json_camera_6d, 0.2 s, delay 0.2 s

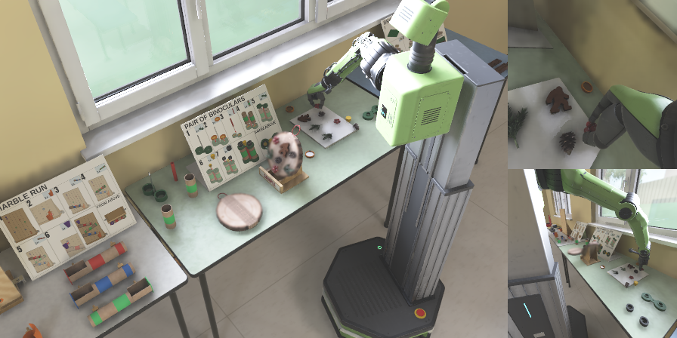R 296 -303 2326, 15 68 71, -84 -30 46, 12, tips 15 26 124, 15 60 126, 7 45 64, -10 42 57. Base. Camera 1480, -6 -71 -70
{"arm": {"position": [0.296, -0.303, 2.326], "rotation": [-0.527, 0.667, -0.527, -0.837, -0.297, 0.461], "gripper": 0.012, "thumb": [0.015, 0.026, 0.124], "index": [0.015, 0.060, 0.126], "middle": [0.007, 0.045, 0.064], "ring": [-0.010, 0.042, 0.057]}, "base": [0.000, 0.000, 0.000]}

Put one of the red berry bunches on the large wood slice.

{"arm": {"position": [0.227, -0.293, 2.272], "rotation": [-0.377, 0.824, -0.423, -0.889, -0.193, 0.416], "gripper": 0.000, "thumb": [0.016, 0.035, 0.123], "index": [0.017, 0.052, 0.124], "middle": [0.006, 0.045, 0.065], "ring": [-0.010, 0.043, 0.058]}, "base": [0.000, 0.000, 0.000]}
